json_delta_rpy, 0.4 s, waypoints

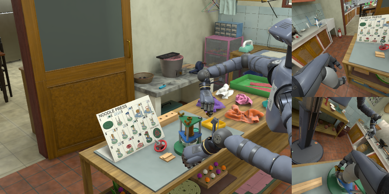R 410 -233 216, 0 0 -100, -32 95 0, 4, tips 15 33 124, 16 59 125, 7 45 65, -10 43 57, -22 41 52. L 441 300 234, 7 -42 -91, -98 -17 0, 15, tips 15 -26 124, 15 -68 125, 7 -43 74, -10 -40 66, -22 -39 59. Base. Camera 317 1412 978, 25 -89 -37, -97 -26 -3

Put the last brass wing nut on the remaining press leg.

{"right": {"position": {"x": 38.0, "y": 33.9, "z": 41.5}, "rotation": {"roll": -0.1, "pitch": 0.1, "yaw": 32.9}, "grip": 0.00, "thumb": {"thumb_x": 0.8, "thumb_y": 11.3, "thumb_z": -4.1}, "index": {"index_x": 1.8, "index_y": -11.2, "index_z": -4.1}, "middle": {"middle_x": 0.0, "middle_y": -0.1, "middle_z": -1.7}, "ring": {"ring_x": 0.0, "ring_y": 0.3, "ring_z": -1.0}, "little": {"little_x": 0.0, "little_y": 0.2, "little_z": -1.2}}, "left": {"position": {"x": -0.5, "y": 0.3, "z": 0.1}, "rotation": {"roll": -0.1, "pitch": 0.0, "yaw": 0.0}, "thumb": {"thumb_x": 0.3, "thumb_y": -0.3, "thumb_z": -0.2}, "index": {"index_x": 0.1, "index_y": 0.4, "index_z": -0.1}, "middle": {"middle_x": 0.0, "middle_y": -0.1, "middle_z": 0.2}, "ring": {"ring_x": -0.1, "ring_y": 0.0, "ring_z": 0.0}, "little": {"little_x": 0.2, "little_y": 0.0, "little_z": 0.1}}, "base": {"forward": -0.1, "left": 0.1, "turn_left": 0.0}}
